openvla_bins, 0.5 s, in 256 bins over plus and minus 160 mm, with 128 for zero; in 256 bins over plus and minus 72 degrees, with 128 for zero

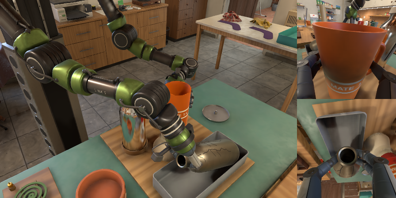R 110 177 620, 27 64 71, -60 -47 65, 36, tips 0 -26 145, 12 27 147, -12 27 146. L 111 15 856, -5 73 -68, -100 -2 5, 96, tips 0 55 145, 12 -58 146, -12 -58 146. Base. Camera 1520, -1 -81 -59

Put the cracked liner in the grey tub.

120 168 149 129 129 127 44 128 120 132 128 135 130 128 136 131 128 128 128 128 128 128 164 128 128 128 128 128 128 128 128 128 128 128 128
